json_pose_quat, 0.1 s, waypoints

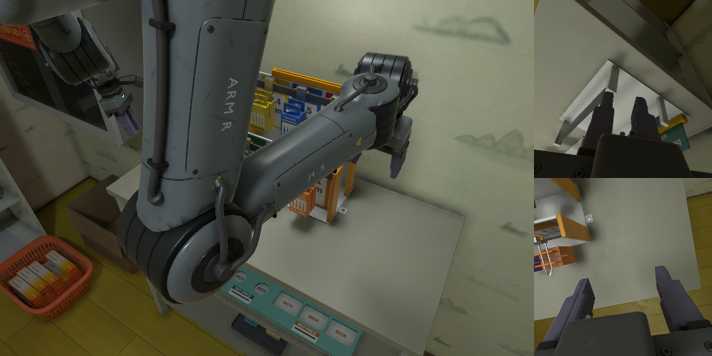R 366 -270 323, 34 0 -94, 0 -100 0, 68. L 351 473 138, 12 -22 -97, 86 50 0, 22. Base. Camera -201 -413 753, 62 43 -65, 57 -82 -1
{"right": {"position": [0.366, -0.270, 0.323], "rotation": [0.002, -0.985, 0.003, -0.174], "gripper": 0.068}, "left": {"position": [0.351, 0.473, 0.138], "rotation": [0.107, 0.494, 0.860, -0.064], "gripper": 0.022}, "base": [0.000, 0.000, 0.000]}

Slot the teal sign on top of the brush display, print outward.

{"right": {"position": [0.367, -0.270, 0.323], "rotation": [0.000, -0.985, 0.005, -0.173]}, "left": {"position": [0.352, 0.473, 0.139], "rotation": [0.106, 0.496, 0.860, -0.062]}, "base": [0.001, 0.014, -0.062]}
